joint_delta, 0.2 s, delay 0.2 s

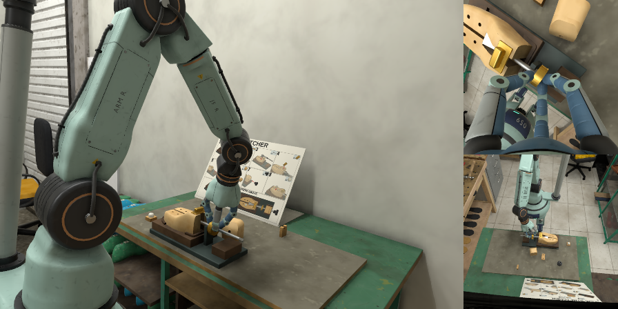R joints 9 8 131 38 35 47, 363 27 97, 13 32 -94, 6 -95 -32, 11, tips 0 -20 147, 7 7 147, -6 7 147. Torso joints 283. Base. Camera -269 -555 465, 75 64 -20, 66 -75 5

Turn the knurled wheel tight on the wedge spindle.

R479594344335703721501t500520489i476483481m524482480 B500500500
